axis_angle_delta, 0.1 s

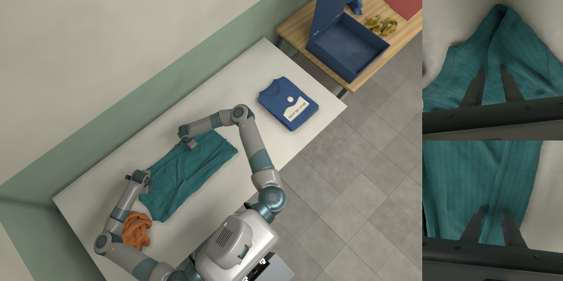R 634 -220 825, 0 0 -100, 100 1 0, 37. L 598 118 825, 0 0 -100, 71 -70 0, 34. Base. Camera 131 36 2425, 26 -23 -94, -67 -74 -1

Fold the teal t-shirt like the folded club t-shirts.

right position: 0.0 0.0 -0.3
left position: 0.0 0.1 -0.3
base: 0.0 0.0 0.0
